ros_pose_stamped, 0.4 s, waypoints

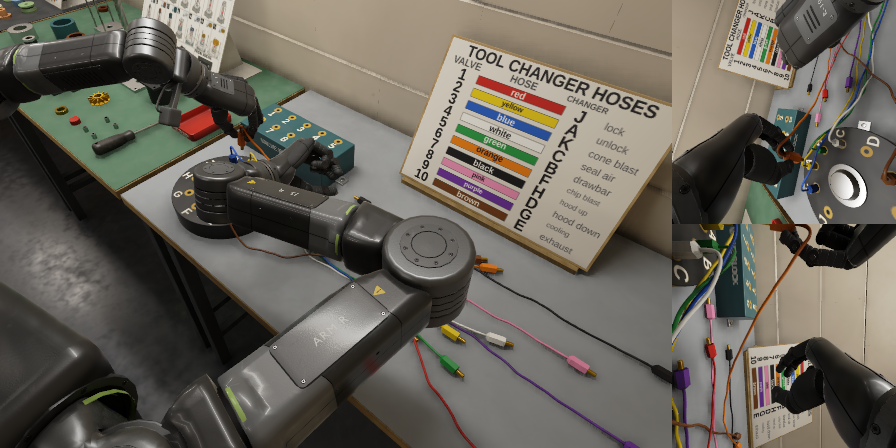R 541 -113 156, 51 -64 -58, 86 41 30, 20, tips 15 30 124, 24 65 125, 6 66 125, -10 40 65, -21 39 59. L 559 97 176, 26 22 -94, -64 77 1, 6, tips 14 -36 124, 24 -58 126, 6 -56 125, -11 -43 56, -22 -41 51. Base. Camera 53 -390 645, 60 33 -73, 49 -87 0
right_pose: {position: {x: 0.5408, y: -0.1130, z: 0.1556}, orientation: {x: 0.529, y: 0.715, z: -0.118, w: 0.442}}
right_gripper: {position: 0.0204}
right_thumb: {thumb_x: 0.0151, thumb_y: 0.0303, thumb_z: 0.1236}
right_index: {index_x: 0.0238, index_y: 0.0653, index_z: 0.1255}
right_middle: {middle_x: 0.0064, middle_y: 0.0662, middle_z: 0.1251}
right_ring: {ring_x: -0.0097, ring_y: 0.0404, ring_z: 0.0652}
right_little: {little_x: -0.0213, little_y: 0.0390, little_z: 0.0591}
left_pose: {position: {x: 0.5593, y: 0.0973, z: 0.1761}, orientation: {x: -0.332, y: 0.927, z: 0.062, w: 0.161}}
left_gripper: {position: 0.0064}
left_thumb: {thumb_x: 0.0137, thumb_y: -0.0357, thumb_z: 0.1242}
left_index: {index_x: 0.0242, index_y: -0.0581, index_z: 0.1261}
left_middle: {middle_x: 0.0065, middle_y: -0.0560, middle_z: 0.1250}
left_ring: {ring_x: -0.0105, ring_y: -0.0429, ring_z: 0.0556}
left_little: {little_x: -0.0222, little_y: -0.0414, little_z: 0.0507}
base: {forward: 0.0000, left: 0.0000, turn_left: 0.000}

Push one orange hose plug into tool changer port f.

right_pose: {position: {x: 0.5494, y: -0.1046, z: 0.1493}, orientation: {x: 0.628, y: 0.704, z: -0.063, w: 0.326}}
right_gripper: {position: 0.0240}
right_thumb: {thumb_x: 0.0147, thumb_y: 0.0271, thumb_z: 0.1242}
right_index: {index_x: 0.0241, index_y: 0.0661, index_z: 0.1257}
right_middle: {middle_x: 0.0064, middle_y: 0.0662, middle_z: 0.1253}
right_ring: {ring_x: -0.0096, ring_y: 0.0405, ring_z: 0.0656}
right_little: {little_x: -0.0212, little_y: 0.0386, little_z: 0.0597}
left_pose: {position: {x: 0.4739, y: 0.1443, z: 0.1554}, orientation: {x: -0.288, y: 0.943, z: 0.056, w: 0.157}}
left_gripper: {position: 0.0000}
left_thumb: {thumb_x: 0.0168, thumb_y: -0.0535, thumb_z: 0.1181}
left_index: {index_x: 0.0218, index_y: -0.0476, index_z: 0.1225}
left_middle: {middle_x: 0.0060, middle_y: -0.0498, middle_z: 0.1220}
left_ring: {ring_x: -0.0107, ring_y: -0.0431, ring_z: 0.0552}
left_little: {little_x: -0.0216, little_y: -0.0416, little_z: 0.0515}
base: {forward: 0.0000, left: -0.0001, turn_left: 0.000}
